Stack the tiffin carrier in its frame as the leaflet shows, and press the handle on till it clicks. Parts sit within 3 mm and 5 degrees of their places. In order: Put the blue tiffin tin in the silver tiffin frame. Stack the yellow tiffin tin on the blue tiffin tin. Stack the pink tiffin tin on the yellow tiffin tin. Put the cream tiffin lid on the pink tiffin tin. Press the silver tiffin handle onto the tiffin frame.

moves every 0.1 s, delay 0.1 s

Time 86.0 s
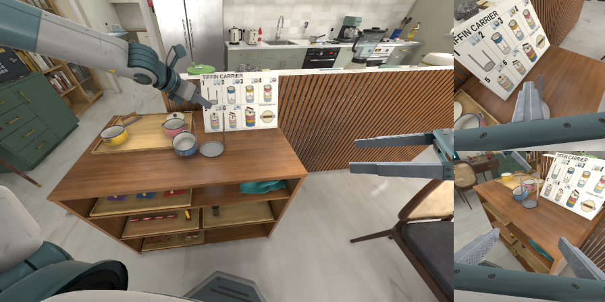C544 R577571316431554548564516575128e648606247 L480574387551567554573500432000e380496310

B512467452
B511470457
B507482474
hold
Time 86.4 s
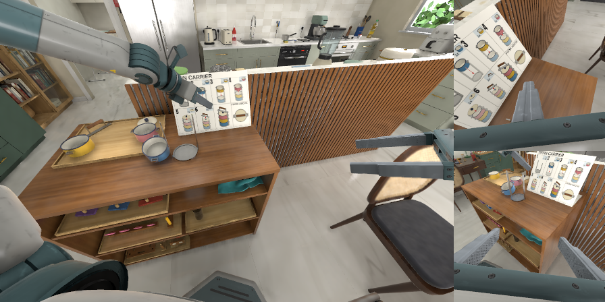C544 R577571316431554548564516575128e646606246 L480574387550568554573500432000e377496310

hold
hold
hold
hold
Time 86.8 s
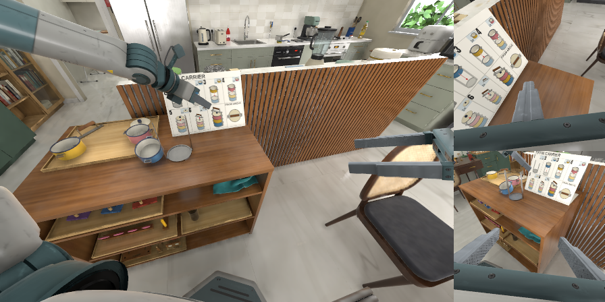C544 R576570316431554548564515575128e649606247 L480574387551567554573500432000e380496310

hold
hold
hold
hold
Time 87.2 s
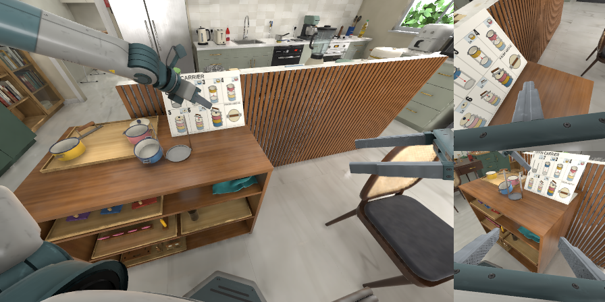C544 R577571316431554548564516575128e647606246 L480574387550567554573500432000e378496310

hold
hold
L499499500500499500519
L492497504501497500500
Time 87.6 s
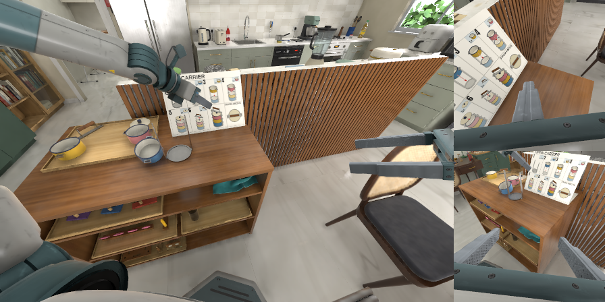C544 R577571316431554548564516575128e647606246 L480574387550567554573500432000e379496310

L483494509501493499516
L470490516502488499500
L460487523502483498514
L451485528503479498500
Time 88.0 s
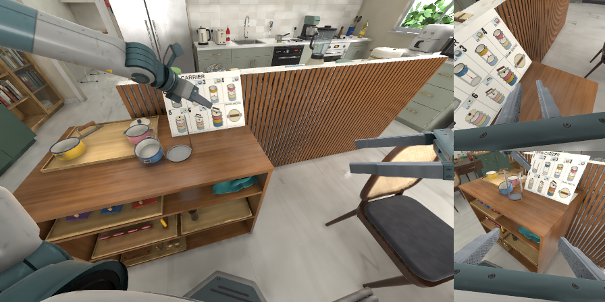C544 R577571316431554548564516575128e647606246 L476573390548566558577500436031e377497309

L446484531503477497514
L444484531503476498500
L443485530503475498512
L446489525503475498500
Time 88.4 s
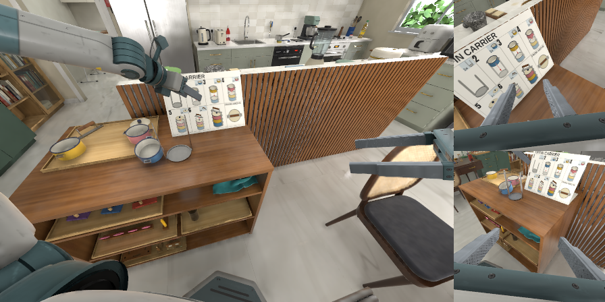C544 R577571316431554548564516575128e647606246 L461569399535564569589499455059e371500306

L449493520504474498510
L453499512504475498500
L457504505504475498509
L462511496503475498500
